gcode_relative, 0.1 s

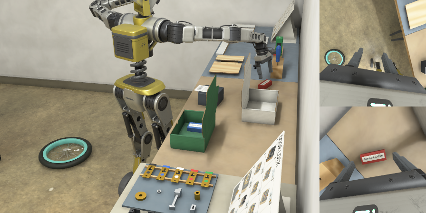R 548 -479 87, -2 -26 -97, -100 3 1, 110. L 367 251 332, 33 -6 -94, -17 -98 0, 55. Base. Camera -1427 -1421 989, 66 60 -46, 65 -76 -6

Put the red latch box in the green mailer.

T1 G91 G1 X-0.8 Y0.3 Z-0.5 A0.2 B-0.1 C-0.2 S110.0
